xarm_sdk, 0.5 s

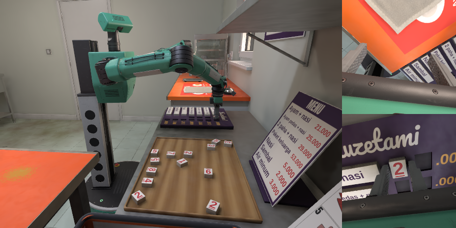R 675 -150 41, 0 0 -100, -12 -99 0, 34. L 520 242 254, 0 -1 -100, 56 -83 0, 110. Base. Camera 376 -1247 424, 2 95 -32, 100 -2 -2
right.set_servo_cartesian([675.2, -149.9, 41.2, 179.8, 0.1, -7.2])
right.set_gripper_position(262)
left.set_servo_cartesian([520.4, 241.8, 253.8, 179.9, 0.4, 34.1])
left.set_gripper_position(850)
base.move(0.0, 0.0, 0.0)

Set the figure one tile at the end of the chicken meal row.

right.set_servo_cartesian([660.5, -176.5, 69.7, 179.7, 0.1, -5.5])
right.set_gripper_position(308)
left.set_servo_cartesian([520.2, 241.9, 254.1, 179.9, 0.4, 34.1])
